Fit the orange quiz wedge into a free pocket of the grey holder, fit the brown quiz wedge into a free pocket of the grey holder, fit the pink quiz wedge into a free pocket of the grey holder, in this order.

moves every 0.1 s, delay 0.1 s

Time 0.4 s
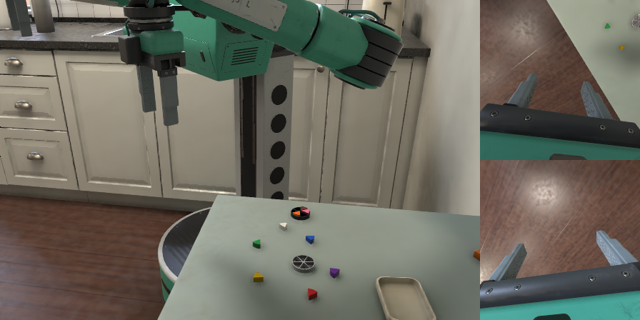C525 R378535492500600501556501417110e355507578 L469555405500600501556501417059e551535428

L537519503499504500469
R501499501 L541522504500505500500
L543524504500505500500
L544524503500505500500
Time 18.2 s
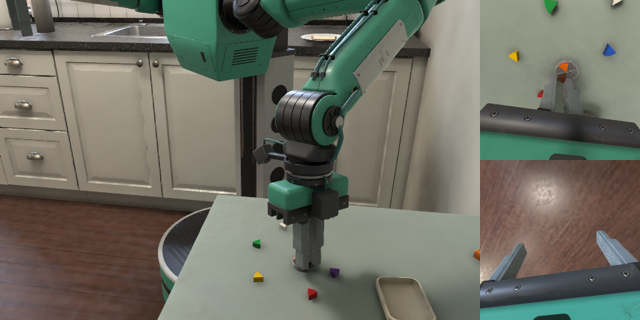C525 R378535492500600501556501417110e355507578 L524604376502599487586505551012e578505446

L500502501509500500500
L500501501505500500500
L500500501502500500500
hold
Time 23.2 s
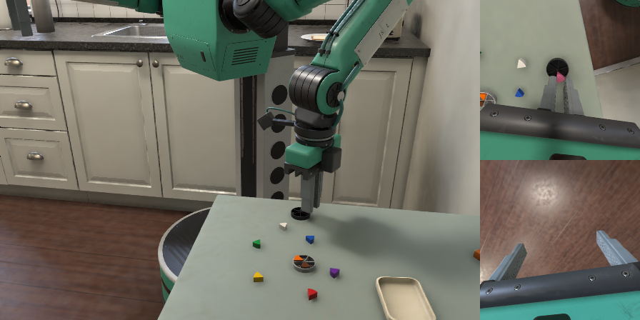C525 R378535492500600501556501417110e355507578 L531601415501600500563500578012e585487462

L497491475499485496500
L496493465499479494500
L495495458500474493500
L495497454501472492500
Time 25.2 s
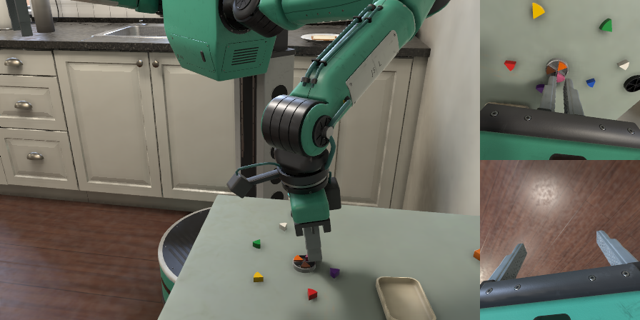C525 R378535492500600501556501417110e355507578 L527603382517598509501491600012e573509442

L499499501498500503500
L500500502496500506500
L501500502495500509500
L501502502495500510500
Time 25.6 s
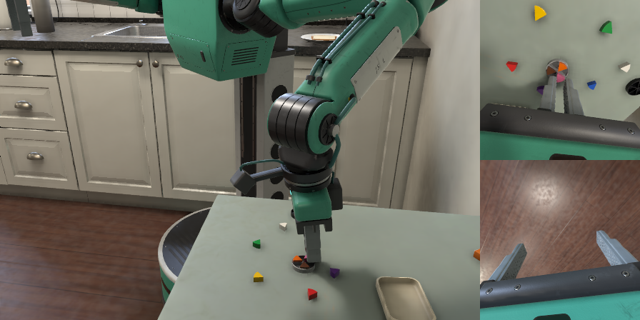C525 R378535492500600501556501417110e355507578 L527604382509600504501496600012e575505444

L501502501495500509500
hold
L500500501499500502500
L500500501
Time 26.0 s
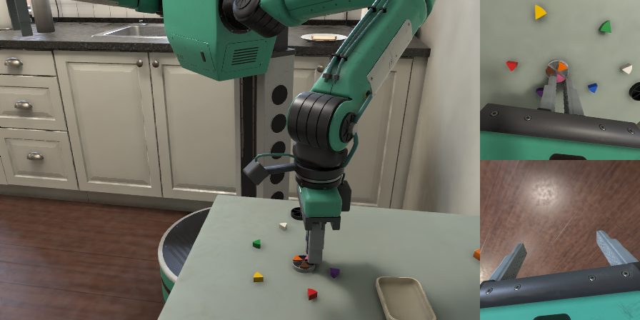C525 R378535492500600501556501417110e355507578 L527604382501600500502500600012e577502446

hold
hold
L501498502500500500505
hold
L500499501
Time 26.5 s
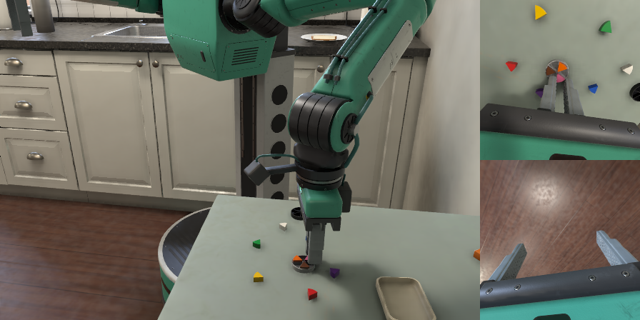C525 R378535492500600501556501417110e355507578 L527605382500600500501500600014e577502446

hold
L500498501
L500495501
L500491501500500500528
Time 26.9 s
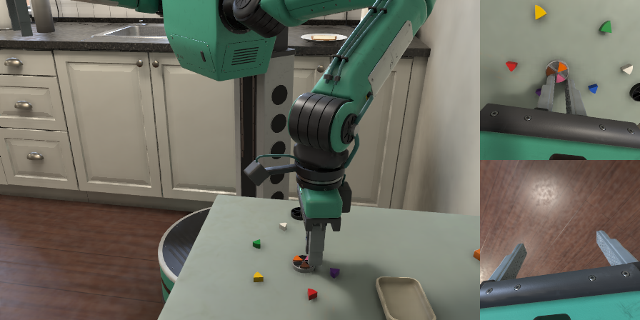C525 R378535492500600501556501417110e355507578 L527605382500600500501500600017e577502446

L500484502
L501477502
L501471502
L500467501
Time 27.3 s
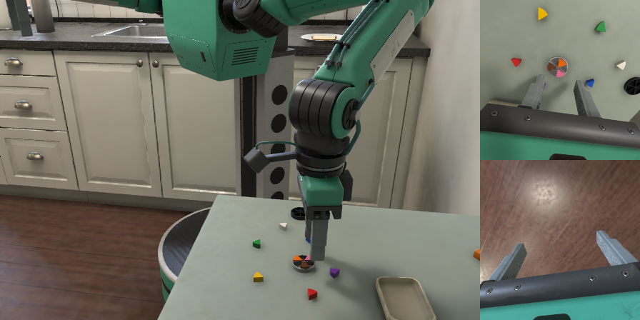C525 R378535492500600501556501417110e355507578 L527599382500600500501500600045e578500448

L500467501e505495507
L500470502
L500477501
L501485501
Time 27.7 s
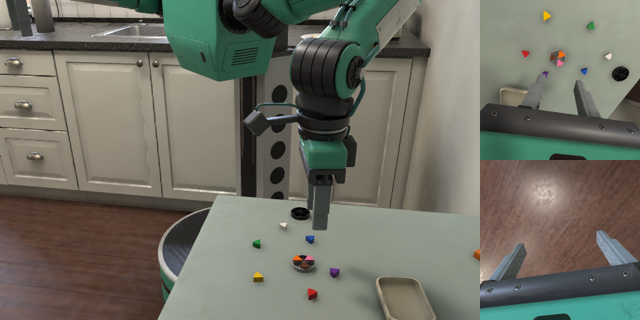C525 R378535492500600501556501417110e355507578 L527585382500600500501500600045e580496452

L501492501
hold
hold
hold
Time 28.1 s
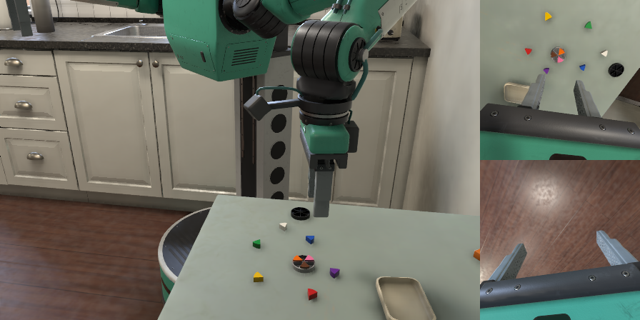C525 R378535492500600501556501417110e355507578 L527582382500600500501500600045e581495452

hold
hold
hold
hold
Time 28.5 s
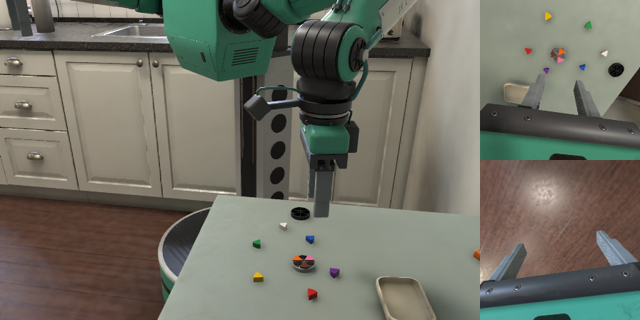C525 R378535492500600501556501417110e355507578 L527582382500600500501500600045e581495452

hold
hold
hold
hold
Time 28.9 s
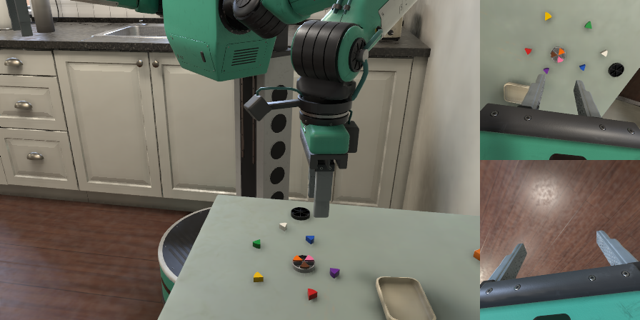C525 R378535492500600501556501417110e355507578 L527582382500600500501500600045e581495452

done
